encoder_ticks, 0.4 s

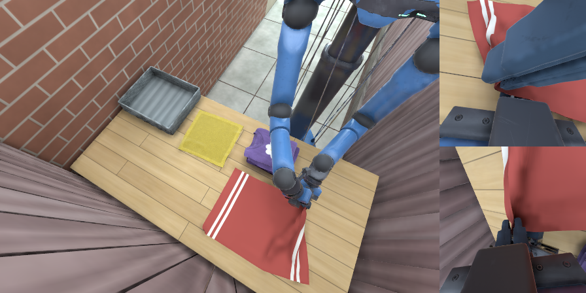R joints -24 30 77 36 -93 30, 552 133 117, -6 61 -79, -1 -79 -61, 8. L joints -18 -6 106 -19 -50 24, 563 119 47, 80 1 -60, 1 -100 0, 2. Torso joints 661. Base. Camera 828 -82 977, -34 -23 -91, -50 86 -3
1780,2395,2928,2457,985,2390,8,1845,1983,3255,1831,1476,2316,2,661,0,0,2048

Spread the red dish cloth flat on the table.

1786,2393,2934,2459,978,2388,28,1845,1983,3255,1831,1476,2315,4,661,0,0,2048
